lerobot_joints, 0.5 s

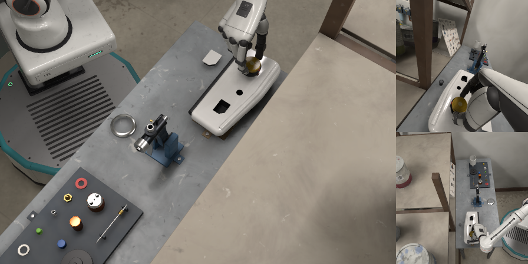R joints -60 36 75 -72 105 112, 521 452 94, 30 8 -95, 33 -94 3, 27, tips 21 34 177, 21 99 178, 9 64 90, -14 60 80, -31 59 72. Torso joints 386. Camera 1078 -128 1198, -36 27 -89, 51 86 5
{"j1.pos": -59.7, "j2.pos": 35.7, "j3.pos": 74.7, "j4.pos": -72.3, "j5.pos": 105.0, "j6.pos": 111.6, "grip.pos": 19, "thumb_x.pos": 20.9, "thumb_y.pos": 33.5, "thumb_z.pos": 176.7, "index_x.pos": 21.4, "index_y.pos": 98.9, "index_z.pos": 178.2, "middle_x.pos": 9.0, "middle_y.pos": 63.8, "middle_z.pos": 89.8, "ring_x.pos": -14.2, "ring_y.pos": 60.4, "ring_z.pos": 79.8, "little_x.pos": -31.3, "little_y.pos": 58.9, "little_z.pos": 72.3, "t1.pos": 386.0}

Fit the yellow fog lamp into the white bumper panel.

{"j1.pos": -59.6, "j2.pos": 36.7, "j3.pos": 75.4, "j4.pos": -71.5, "j5.pos": 103.4, "j6.pos": 113.6, "grip.pos": 8, "thumb_x.pos": 22.6, "thumb_y.pos": 49.0, "thumb_z.pos": 173.5, "index_x.pos": 23.4, "index_y.pos": 82.8, "index_z.pos": 174.8, "middle_x.pos": 9.0, "middle_y.pos": 63.4, "middle_z.pos": 90.0, "ring_x.pos": -14.4, "ring_y.pos": 60.7, "ring_z.pos": 79.6, "little_x.pos": -30.9, "little_y.pos": 59.1, "little_z.pos": 72.8, "t1.pos": 386.1}
